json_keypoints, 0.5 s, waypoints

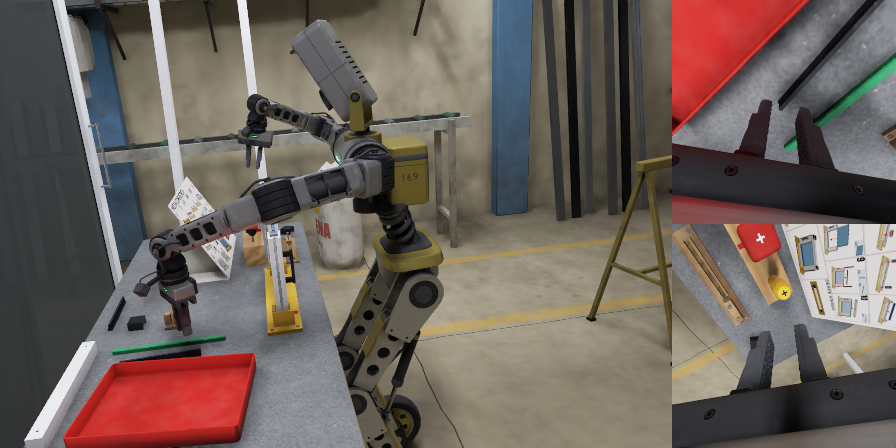R 364 -403 1063, 21 -14 -97, 96 -15 23, 23. L 543 297 827, -2 1 -100, 50 -87 -2, 26. Base. Camera 282 1525 1436, -9 -95 -31, -99 12 -8
{"right": {"points": [338.9, -386.2, 1179.3, 343.1, -399.4, 1058.2, 384.2, -406.0, 1067.9]}, "left": {"points": [545.7, 295.8, 946.7, 554.4, 277.1, 826.3, 531.7, 316.8, 827.2]}, "base": [0.0, 0.0, 0.000]}

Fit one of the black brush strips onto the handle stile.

{"right": {"points": [338.9, -386.1, 1179.2, 343.1, -399.3, 1058.1, 384.3, -405.9, 1067.8]}, "left": {"points": [562.0, 286.2, 919.3, 563.8, 263.5, 799.3, 560.6, 309.1, 799.3]}}
